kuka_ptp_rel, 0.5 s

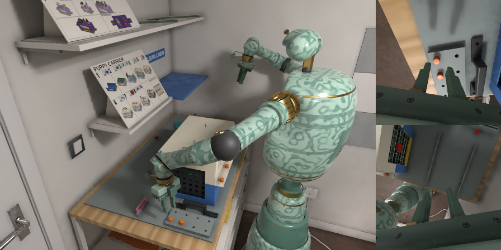R joints 90 44 -61 108 -133 129 148, 443 -182 1278, 16 19 -97, 77 -64 0, 31. L joints 60 89 -89 86 112 -78 16, 284 598 966, -13 2 -99, -7 -100 -1, 30. Torso joints 460. Base. Camera -286 1127 1728, 59 -67 -45, -76 -65 -1

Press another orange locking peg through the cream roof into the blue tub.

L: PTP_REL {A1 -1.57, A2 -0.32, A3 -1.06, A4 -0.67, A5 -0.92, A6 3.22, A7 -2.45}
